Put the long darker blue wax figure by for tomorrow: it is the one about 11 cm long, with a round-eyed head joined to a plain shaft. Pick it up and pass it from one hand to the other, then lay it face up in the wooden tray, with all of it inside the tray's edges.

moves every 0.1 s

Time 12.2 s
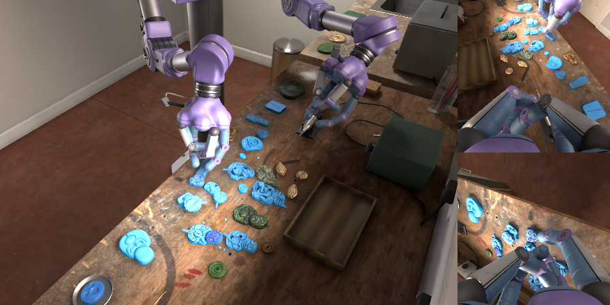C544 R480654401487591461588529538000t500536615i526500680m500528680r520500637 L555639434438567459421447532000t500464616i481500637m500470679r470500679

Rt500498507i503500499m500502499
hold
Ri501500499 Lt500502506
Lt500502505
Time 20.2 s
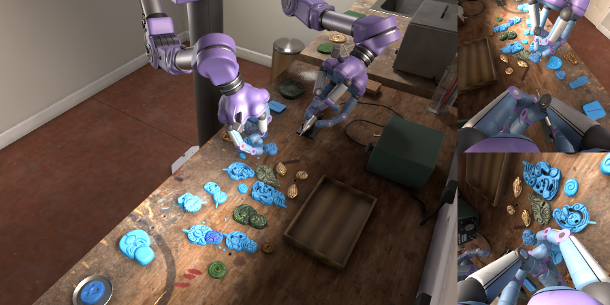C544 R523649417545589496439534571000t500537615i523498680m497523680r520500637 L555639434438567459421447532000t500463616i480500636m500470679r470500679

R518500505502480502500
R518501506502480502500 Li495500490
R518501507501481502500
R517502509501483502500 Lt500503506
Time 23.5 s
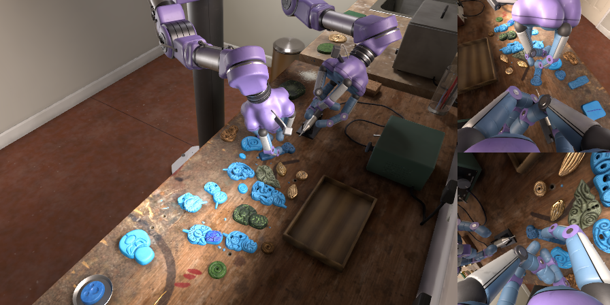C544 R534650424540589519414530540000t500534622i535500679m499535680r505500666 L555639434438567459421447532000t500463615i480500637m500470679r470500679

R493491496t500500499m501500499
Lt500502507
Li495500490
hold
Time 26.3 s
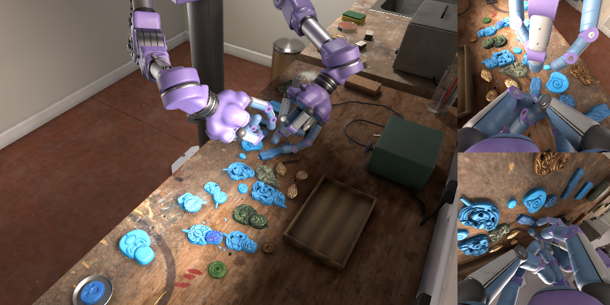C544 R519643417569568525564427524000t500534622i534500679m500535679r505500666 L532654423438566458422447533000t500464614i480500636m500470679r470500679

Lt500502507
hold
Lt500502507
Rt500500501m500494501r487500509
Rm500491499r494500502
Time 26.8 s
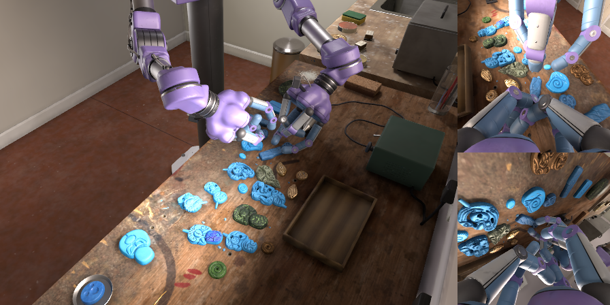C544 R519643417569568525564427524000t500534621i534500679m500533679r500500670 L532654423438567458422447533000t500463615i480500637m500470679r470500679

Rm500486494r494500501 Lt500502506
Rm500486494r494500501 Lt500503506
Rm500487493r494500501
Rt500500499m500487493r493500502
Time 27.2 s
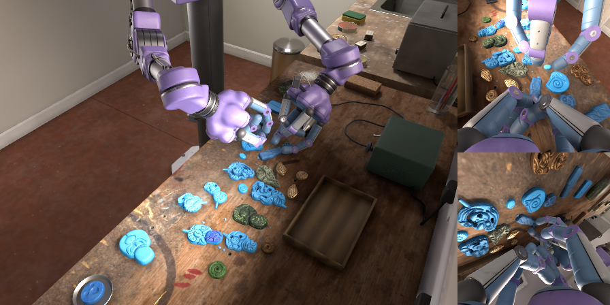C544 R519643417569568525564427524000t500534622i534500679m500517673r494500671 L532654423438567458422447533000t500464614i480500636m500470679r470500679

Rt500500498m500488492r493500501 Lt500502507
Rt500500499m500488492r492500503
Rm500488492r491501503 Lt500502507
Rt500500501m499489491r490501503
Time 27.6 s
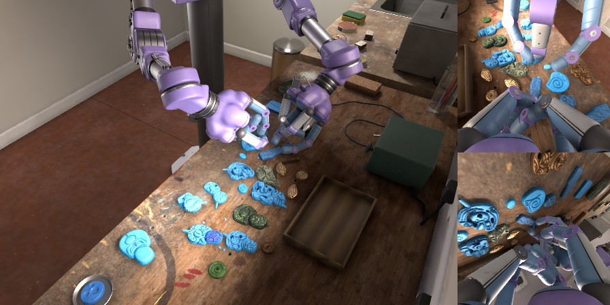C544 R519643417569568525564427524000t500534620i534500679m501505664r484499674 L532654423438567458422447533000t500464615i480500636m500470679r470500679

Rm499489491r491501503
Rt500500502m500489491r490500503 Lt500502506
Rm500490490r490500503
Rm500490490r490500503
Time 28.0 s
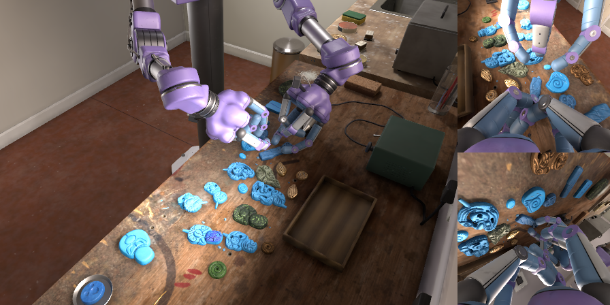C544 R519643417569568525564427524000t500534619i534500679m500499658r472500677 L532654423438567458422447533000t500463615i480500637m500470679r470500679

Rt500500501m500490490r491500502 L500502500
Rt500500501m500490490 L501505500501500499500t500502507
Rt500500501m500491490 L501507500
Rm500491490 L501506500
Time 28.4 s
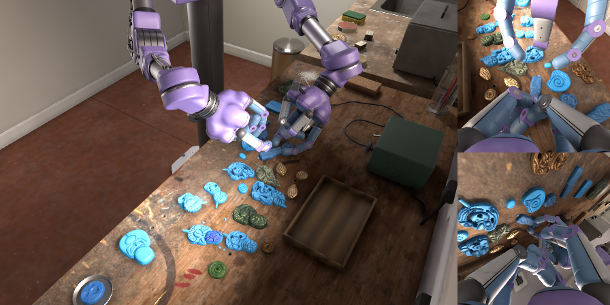C544 R519643417569568525564427524000t500533618i534500679m500495652r465500679 L532656423439567459421448532000t500463616i479500636m500470679r470500679

Rt500501502m500491490 L500506500
Rt500501503m500491489 L500504500i495500490
Rt500501504 L500502500t500503506i495500490
Rm500492489 L500501500t500503506
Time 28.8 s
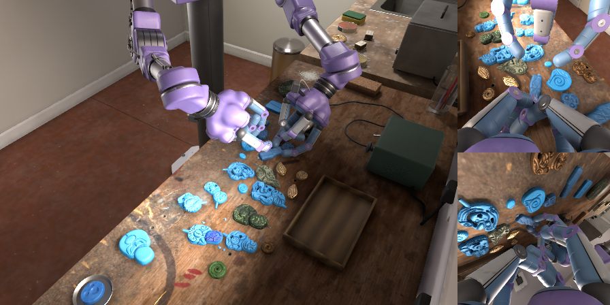C544 R519643417569568525564427524000t500533617i534500679m500494648r465500679 L532657423439567459421448532000t500463615i480500636m500470679r470500679

Rm500492490
Rt500500502
Lt500502507
hold
Rt500501503 L500502500
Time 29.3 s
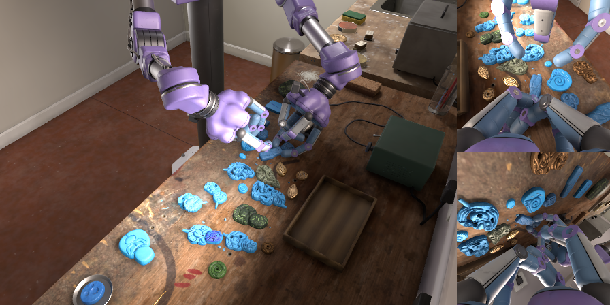C544 R519643417569568525564427524000t500533617i534500679m500493645r465500679 L532657423439567459421448532000t500463616i479500636m500470679r470500679

Rm500493492
Rt500501504
Rt500501505 L500501500
Lt500503506m498498501r498498501
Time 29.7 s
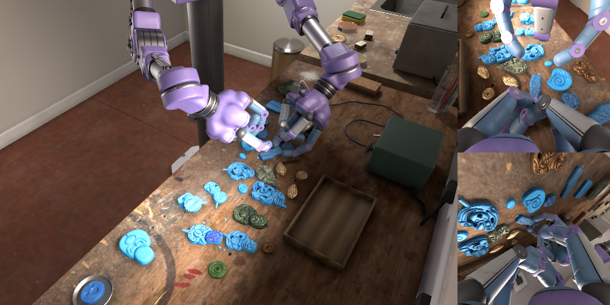C544 R519643417569568525564427524000t500534617i534500679m500493644r465500679 L532658423439567459421448532000t500463615i480500636m501471678r471501679

Lm498497501
Rt500500503m500493493 Lm498502501r503497501
Rt500500502 Lt500502507m499506500r506499500
hold
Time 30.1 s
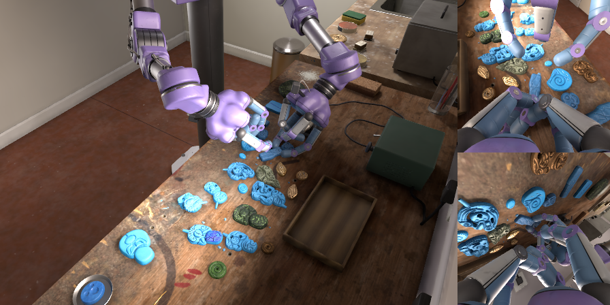C544 R519643417569568525564427524000t500533616i534500679m500493645r465500679 L533658423439568459421448532000t500463615i479500636m501473680r473501680

Rt500500503 Lt500502507r504499500
Rt500501504 Lm497503500r502497500
Rt500501505m500493493 Lm497502500
Lt500503506
hold
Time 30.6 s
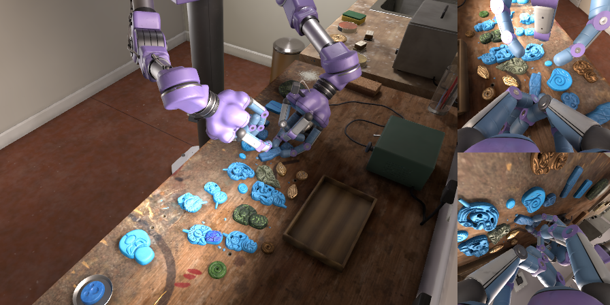C544 R519643417569568525564427524000t500534617i534500679m500493644r465500679 L533658423439568459421448532000t500463614i480500636m501474680r473501680

hold
Rt500500503
Rt500500502
hold
Rt500500503
Rt500501504
Rt500501505 Lt500502507m499506500r506499500
Rt500501506m500493493 Lt500502507m499510497r510499497
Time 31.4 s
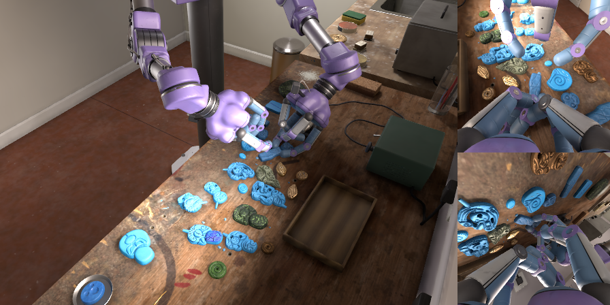C544 R519643417569568525564427524000t500534616i534500679m500492644r465500679 L533658423439568459421448532000t500464614i480500636m501474681r474501681

Lt500502506
Lt500502506m497507497r507497497
Rt500500503 Lt500502507m496504499r505496498
Lm495502499
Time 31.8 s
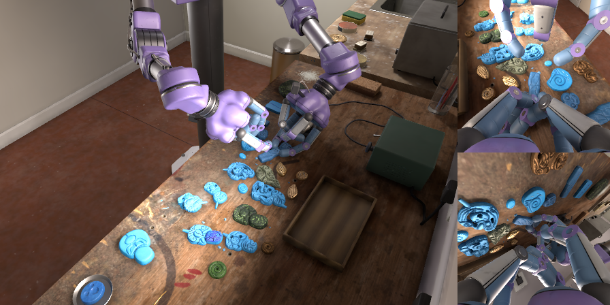C544 R519643417569568525564427524000t500534617i534500679m500493645r465500679 L532658423439567459421448532000t500463614i479500636m503477680r476503681

Rm500493493 Lt500502507
Rm500493493
Rt500501504m500493493
Rt500501505
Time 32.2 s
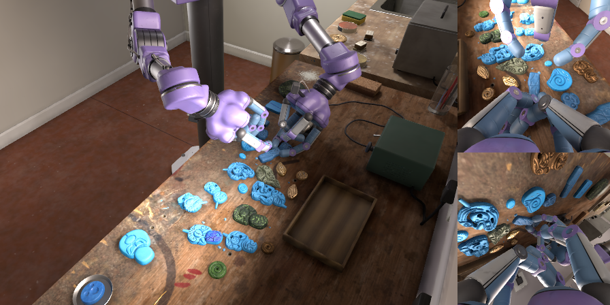C544 R519643417569568525564427524000t500534616i534500679m500493645r465500679 L532658423439567459421448532000t500463614i480500636m502477680r476503681

Rt500501506
hold
hold
Rt500500503 L500498500
L500496500
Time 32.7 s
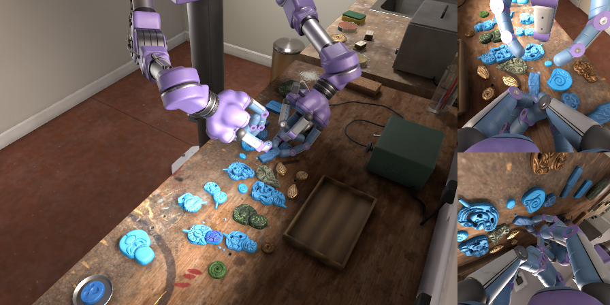C544 R519643417569568525564427524000t500534617i534500679m500493645r465500679 L532658423439567459421448532000t500463615i479500636m502476680r476503681

L500493500500501500500
L500490500
Rt500500504 L500484500500501500500m498504499r503498499
Rt500501505 L501480500499502500500r502500500
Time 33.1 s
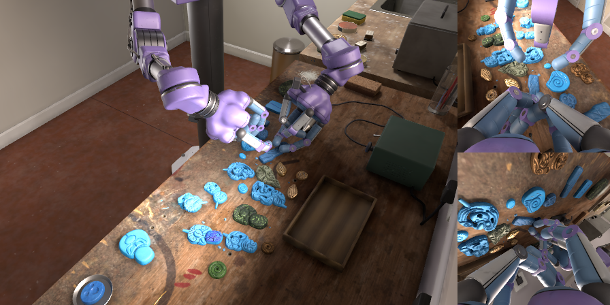C544 R519643417569568525564427524000t500533616i534500679m500492645r465500679 L533653423438567460421448533000t500463615i480500636m499479679r481500679

Rt500501506m500493493 L503478501
L503486501500502501500t500503506
L501495501
Rt500500503 Lt500503507
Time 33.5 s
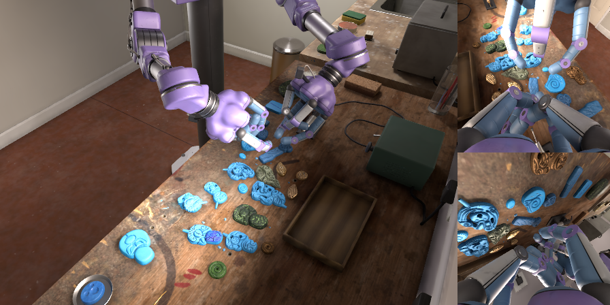C544 R519643417569568525564427524000t500534617i534500679m500493645r465500679 L533647423437567461423447535000t500463614i479500636m499480679r482500679

Lm501495500r494500500
Lm501494500
Lm501494500r494500500
Rt500500504 Lm501494500r494500500
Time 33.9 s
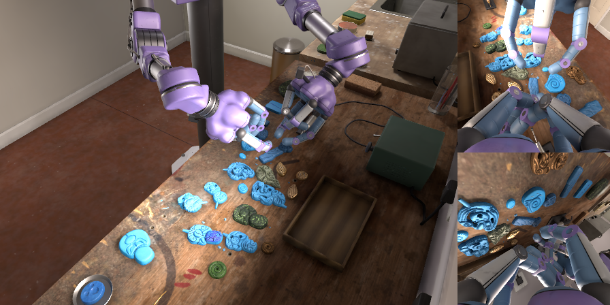C544 R519643417569568525564427524000t500533616i534500679m500492645r465500679 L533647423437567461423447535000t500464615i479501636m499476679r477500679

Rt500501505 Lm501494500r494500500
Rt500501506 Lt500502507m500493500r494500500
Rm500493493 Lt500503506m500495500r494500500
hold
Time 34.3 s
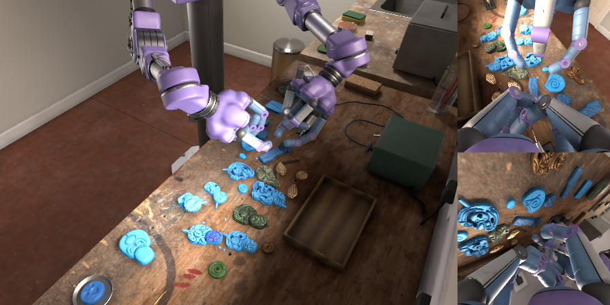C544 R519643417569568525564427524000t500534616i534500679m500493645r465500679 L533647423437567461423447535000t500463614i479500636m500469679r471500679

Rt500500503 Lt500503507
hold
Lt500502508
hold
Rt500501504
Rt500501505
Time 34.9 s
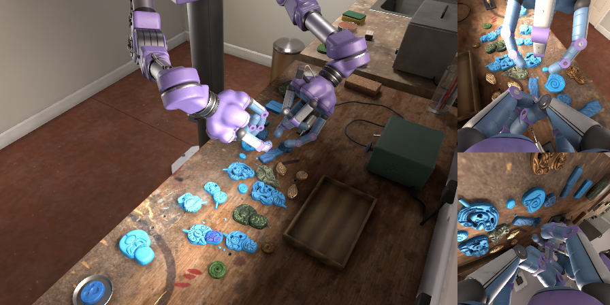C544 R519643417569568525564427524000t500534616i534500679m500492644r465500679 L533647423437567461423447535000t500463615i480501636m500468679r468500679

Rt500501506 L499502499500499500500t500503506
L495508498500497500500
L493514498500497500500
Rt500500503 L494517498500498500500t500502507
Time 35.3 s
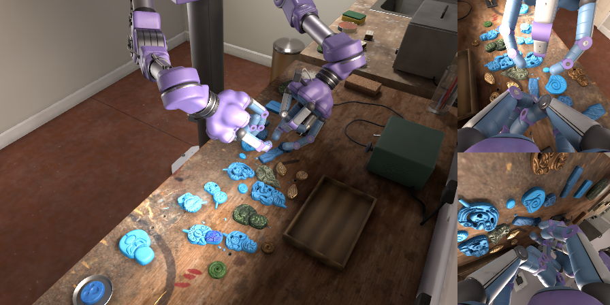C544 R519643417569568525564427524000t500534616i534500679m500493645r465500679 L532650423438567459422447533000t500464614i479501636m500468679r468500679

L498517499
L500514500t500502507
L501511500
Rt500500504 L501508500
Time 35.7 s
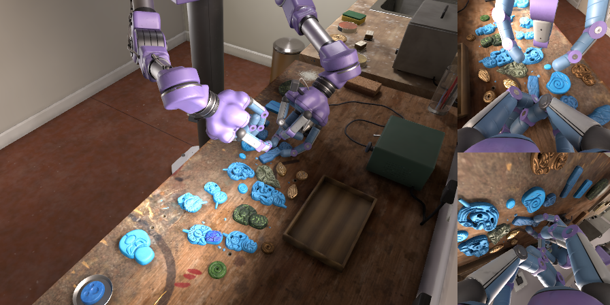C544 R519643417569568525564427524000t500533616i534500679m500492645r465500679 L531656423438567459422447533000t500463615i479501636m500468679r468500679

Rt500501505 L500506500
Rt500501506
L500502500t500503506
Lm499498501r498499501
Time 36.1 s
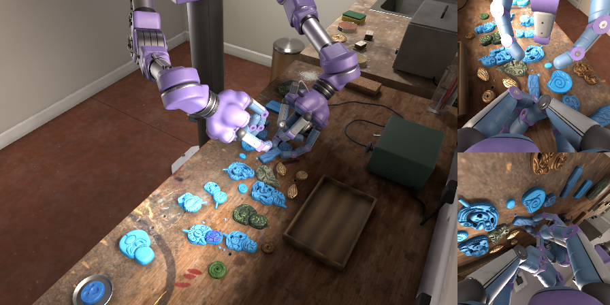C544 R519643417569568525564427524000t500534616i534500679m500493645r465500679 L531658423438567459421447533000t500463614i479500636m501469678r469501678

Rt500500503 Lt500503507r497499502
Lm498503501r502498502
Lm499506500r506499500
Lt500502507r506498500
Rt500501504 Lr506498500
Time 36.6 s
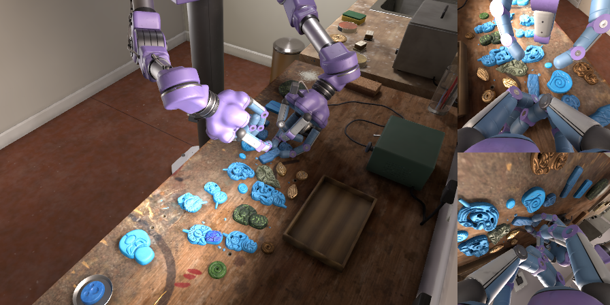C544 R519643417569568525564427524000t500533616i534500679m500492644r465500679 L531658423438567459421447532000t500464615i479501636m500472679r472501679

Rt500501505 Lm499503500r507497500
Rt500501506 Lr508497499
Lt500503506r506497498
Lm497504499
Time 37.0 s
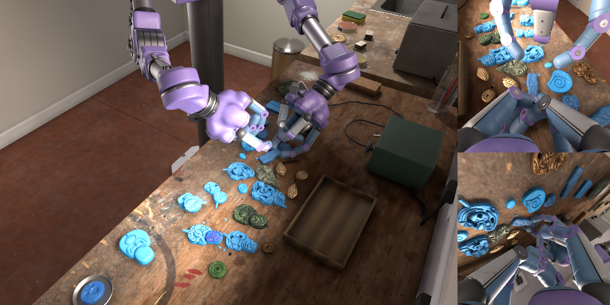C544 R519643417569568525564427524000t500534616i534500679m500493645r465500679 L531658423438567459421447532000t500463614i479500636m502472680r476501680

Rt500500503
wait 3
Rt500500504 Lt500502508m498503499r504499499
Rt500501505 Lt500502507m498507499r512499494
Rt500501506 Lt500502507r512499495
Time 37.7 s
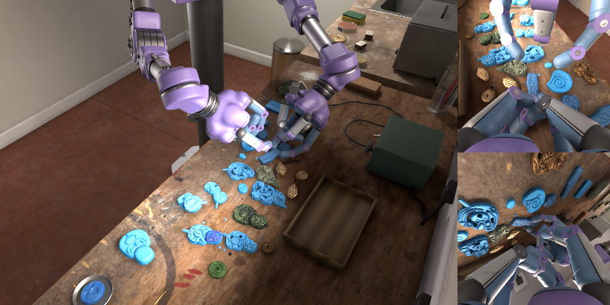C544 R519643417569568525564427524000t500534616i534500679m500492644r465500679 L531658423438567459421447532000t500463614i480501636m502473680r477502680

Rm500493493 Lr510498496
Lr507495497
Rt500500503 Lr505494498
Lt500502507m496506498
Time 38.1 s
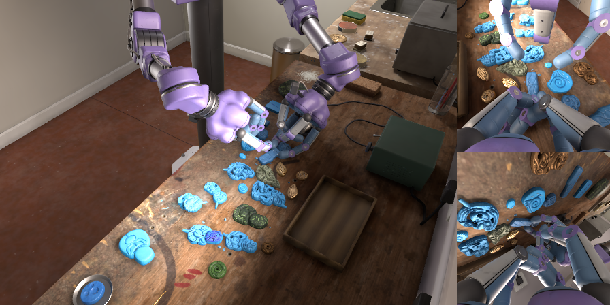C544 R519643417569568525564427524000t500534616i534500679m500493645r465500679 L531658423438567459421447533000t500463615i479500636m503474681r480504679

hold
hold
Rt500501504 L500498500
Rt500501505 L500496500
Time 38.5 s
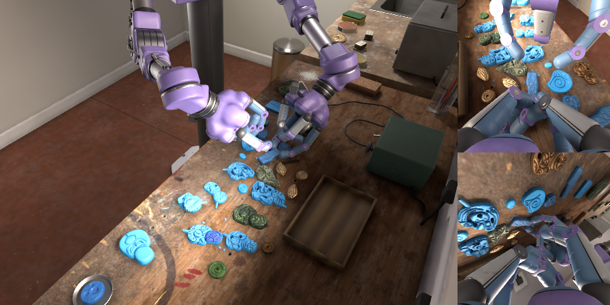C544 R519643417569568525564427524000t500533616i534500679m500492644r465500679 L531658423438567459421447532000t500463615i479500636m503474681r479503680

Rt500501506 L500494500
L500491500500501500500
L502485500
Rt500500503 L503480501500502500500
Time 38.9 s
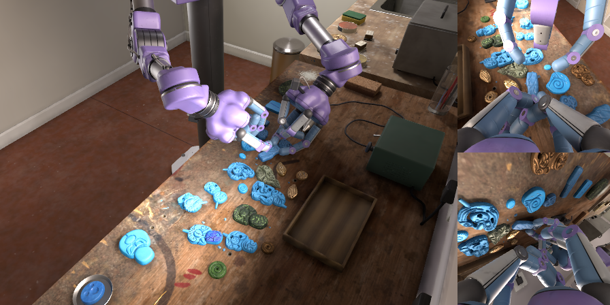C544 R519643417569568525564427524000t500534616i534500679m500493645r465500679 L532654423438567459422447533000t500463615i479500636m503474681r479503680

L505478502500502500500
L508477503500502500500
Rt500500504 L512480505500502500500
L514484506500502500500
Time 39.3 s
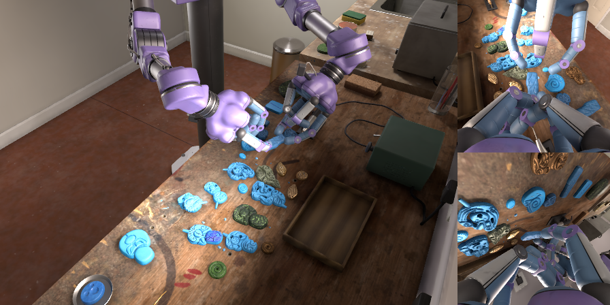C544 R519643417569568525564427524000t500533616i534500679m501492644r465500679 L535645424437567461422448535000t500463616i479501636m503474681r479503680

Rt500501505 L512489505500502500500
Rt500501506 L509492504
L505496502
hold
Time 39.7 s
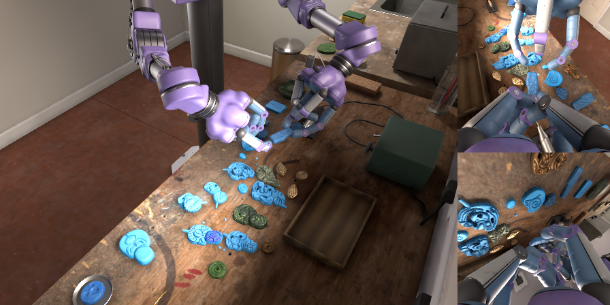C544 R519643417569568525564427524000t500534616i534500679m501492645r465500679 L539641426437567462423448537000t500463615i479500636m503474681r479503680

Rt500500503
hold
hold
R509502500501495501500
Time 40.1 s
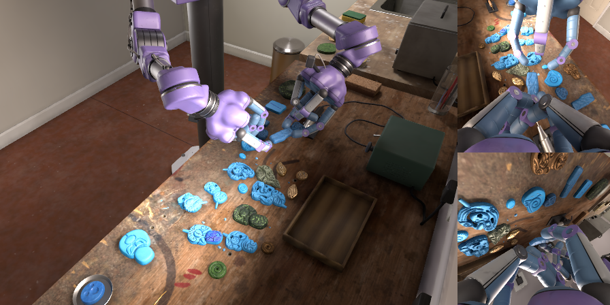C544 R519643417569568526564427524000t500533616i534500679m501492644r465500679 L539641426436567462423448537000t500463616i479501635m503474681r479503680

R518504501502491502500t500501504
R525503502502489502500t500501505
R523503503501489502500t500501506
R520503504501490502500
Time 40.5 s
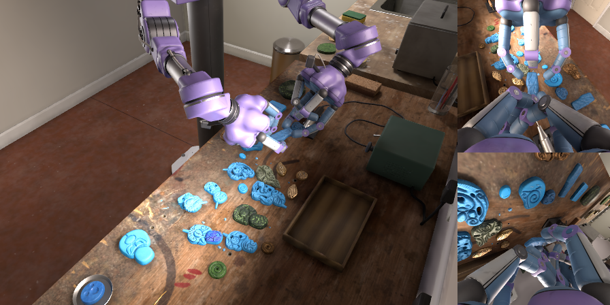C544 R529644419562569538561427532000t500534616i534500679m501492644r465500679 L539641426437567462423448537000t500463615i479500636m503474681r479503680

R516503505501492502500
R511501505501495502500t500500503
R508500504500497501500
R504500502
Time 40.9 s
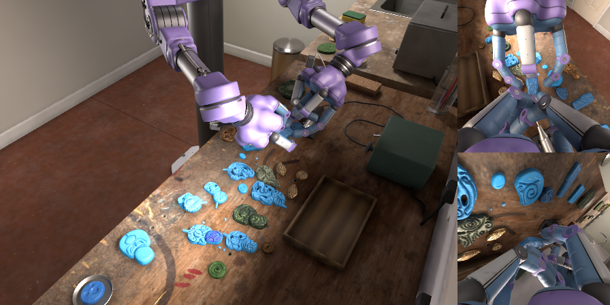C544 R533645421558569543560428535000t500533616i534500679m501492644r465500679 L539641426436567462423448537000t500463615i479500636m503474681r479503680

Rt500500504
hold
Rt500501505
Rt500501506m499493492
Ri494500501r506500501
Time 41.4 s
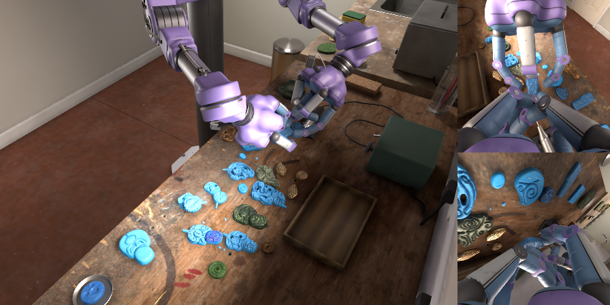C544 R533645421558569543560428535000t500534616i534500679m500492644r465500679 L539641426436567462423448537000t500463615i479500636m503474681r479503680

hold
Rt500500504i493500500m500493493r506500501
Rt500500503i491500498r509500498
Ri490500497r510500497
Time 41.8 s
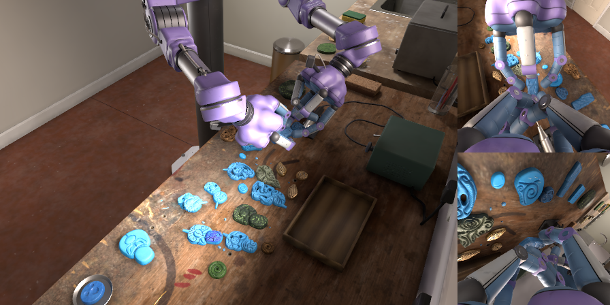C544 R533645421558569543560428535000t500534616i527500679m500492644r472500680 L539641426436567462423448537000t500463615i479500636m503474681r479503680

Rt500500504i490500497r510500497
Ri490500497r510500497
Rt500501505i490500496r510500496
Rt500501506i490500496r510500496
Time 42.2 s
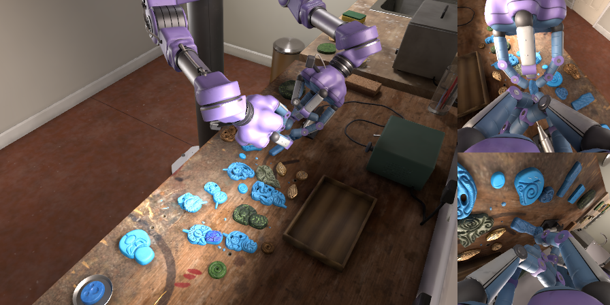C544 R533645421558569543560428535000t500533615i515500676m500492644r483500676 L539641426436567462423448537000t500463614i479500636m500478680r483499678

Ri490500496m500493493r510500496 Lt500503506
Ri490500496r509500496
Rt500500504i490500496r509500496 Lt500503507
Rt500500503i490500494r510500495
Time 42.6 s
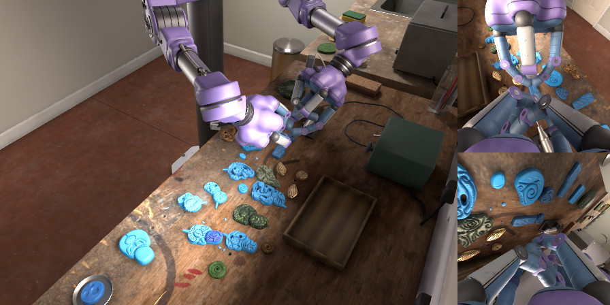C544 R533645421558569543560428535000t500534616i507500673m501492645r491500673 L539641426436567462423448537000t500463615i479501636m500480679r484498677

Ri509500505r490500505
Rt500500504i507500501r492500502
Ri507500501
Rt500501505i507500501r492500501
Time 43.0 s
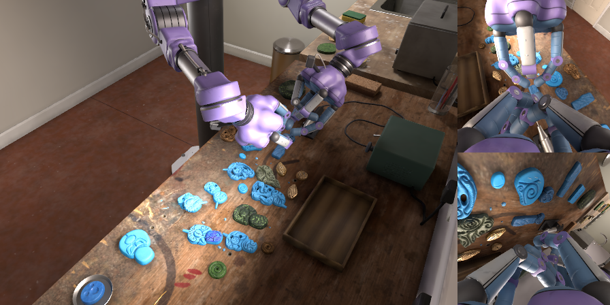C544 R533645421558569543560428535000t500533615i513500674m501491644r484500675 L539641426436567462423448537000t500463614i479501636m500480679r484498677

Rt500501506i509500503r491500503
Ri510500503r490500503 Lt500503506
Ri510500503
Rt500500503 Lt500503507
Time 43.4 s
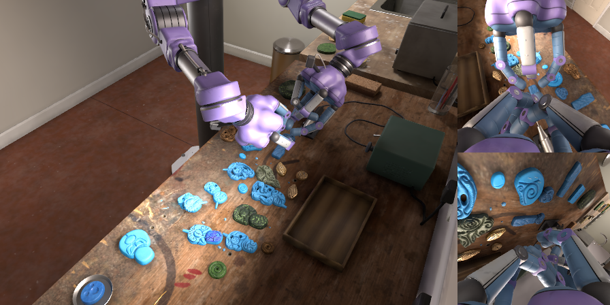C544 R533645421558569543560428535000t500534616i524500678m501492645r474500678 L539641426436567462423448537000t500464614i479501636m500480679r484498677

Lt500502508
Ri502500501
hold
Rt500501504
Rt500501505
Rt500501506 Lt500503507
R501502501499498501500 L505499502t500503506
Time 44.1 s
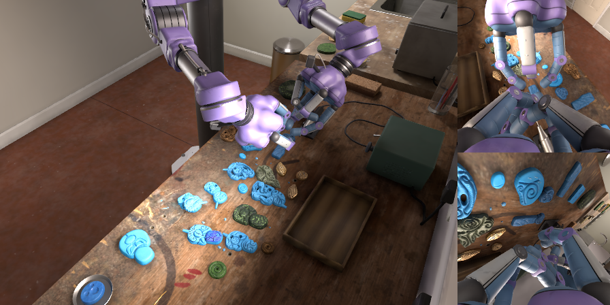C544 R533645421558569543560428535000t500534616i527500679m501492644r473500679 L539641426436567462423448537000t500463615i479501636m500480679r484498677

R502504503496496503500 L513498506500499500500
R503505506494493504500t500500503 L523498511
R504507507493491505500 L529497514500498500500t500502508
R504507507492489506500 L531496514500498500500
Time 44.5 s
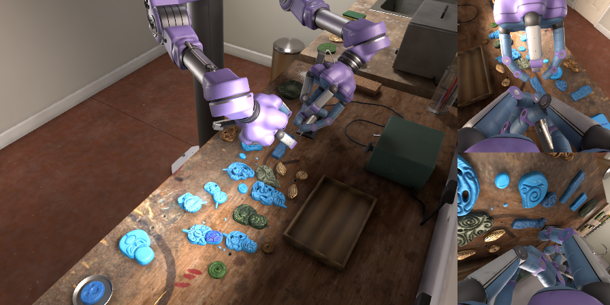C544 R534647423550575543560434546000t500533616i527500679m501492644r473500679 L547640429437567460422448535000t500463615i479501636m500480679r484498677

R504507508490488507500 L531497515501498500500t500502507
R505507508490488508500t500501505 L525497512
R505509507490488508500 L518498509500499501500
R504509506491489507500t500501506 L511498505
